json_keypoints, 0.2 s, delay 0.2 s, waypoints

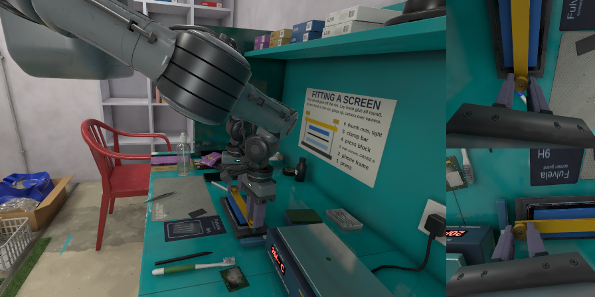R 459 -160 804, 0 0 -100, -32 95 0, 25. L 424 28 803, -1 0 -100, -100 1 1, 26. Base. Camera 319 -706 1185, 8 95 -31, 100 -7 4
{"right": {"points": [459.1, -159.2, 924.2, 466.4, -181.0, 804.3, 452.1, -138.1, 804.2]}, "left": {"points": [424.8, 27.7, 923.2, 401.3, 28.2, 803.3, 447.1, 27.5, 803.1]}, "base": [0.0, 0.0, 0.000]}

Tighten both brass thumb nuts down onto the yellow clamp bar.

{"right": {"points": [459.2, -158.7, 924.2, 469.6, -189.6, 804.3, 449.5, -128.6, 804.0]}, "left": {"points": [425.3, 27.3, 923.4, 392.9, 28.3, 803.6, 456.5, 26.6, 803.2]}, "base": [-0.5, -0.1, 0.000]}
